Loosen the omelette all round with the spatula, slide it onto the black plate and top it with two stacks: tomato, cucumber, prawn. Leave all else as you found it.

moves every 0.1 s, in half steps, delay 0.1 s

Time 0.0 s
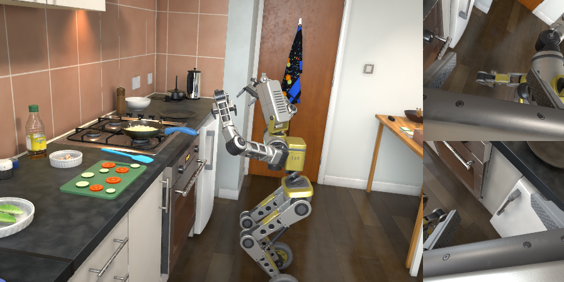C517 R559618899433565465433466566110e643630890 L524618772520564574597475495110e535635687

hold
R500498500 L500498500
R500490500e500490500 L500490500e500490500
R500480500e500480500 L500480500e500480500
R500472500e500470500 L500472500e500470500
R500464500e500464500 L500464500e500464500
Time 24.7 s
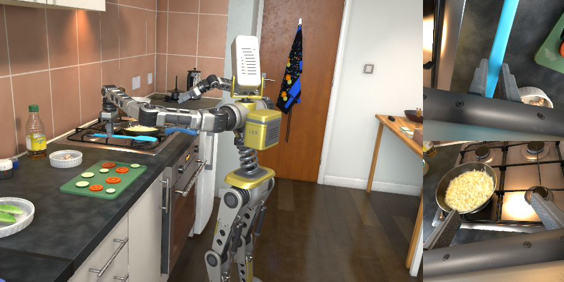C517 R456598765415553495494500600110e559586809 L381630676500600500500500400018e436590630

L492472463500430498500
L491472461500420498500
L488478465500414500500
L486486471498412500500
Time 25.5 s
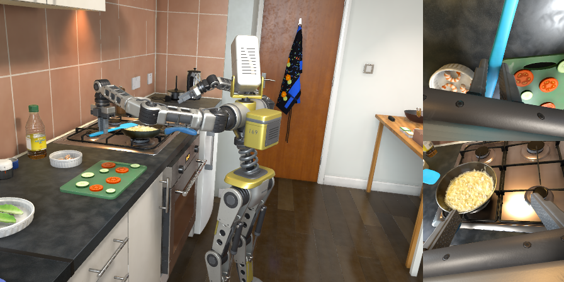C517 R456598765415553495494500600110e559585809 L376623663500600500593500464018e436587629

L482520507500410500500
L481530513500410500500
L481542517500412500500
L481556519500414500500
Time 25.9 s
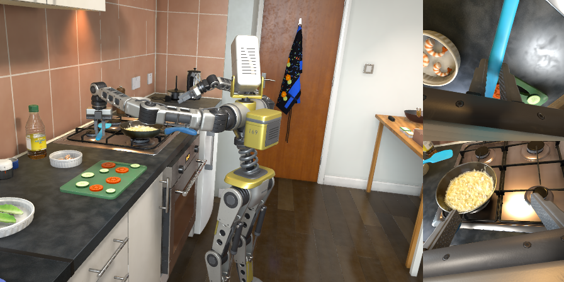C517 R456598765415553495494500600110e559585809 L372628665500600500595500530018e435589634

L481570517500416500500
L485578513500428500500
L487580509500444502500
L492568505500464502500
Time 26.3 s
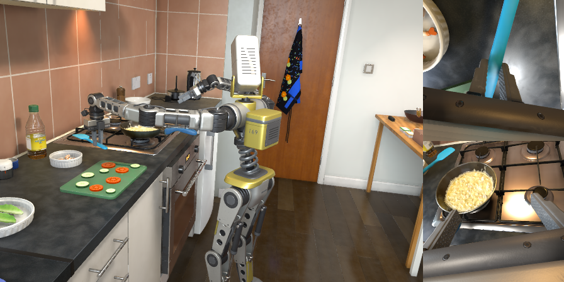C517 R456598765415553495494500600110e559585809 L368644668501600500563500578019e433596639

L496552500500480500500
L498534500502492500500
L500518500502498500524
L500506500
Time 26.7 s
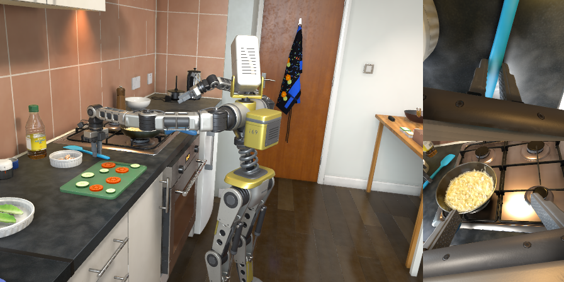C517 R456598765415553495494500600110e559585809 L367654669500600500552500585019e433599640

hold
hold
L498502500500500502500
L496496502505500510500
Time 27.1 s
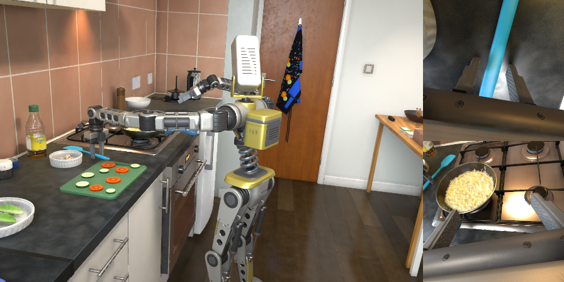C517 R456598765415553495494500600110e559585809 L368654669500600500552500586042e434599639

L492490503511500519500
L485484507518500527500
L483480511524500536500
L479480513529500546500
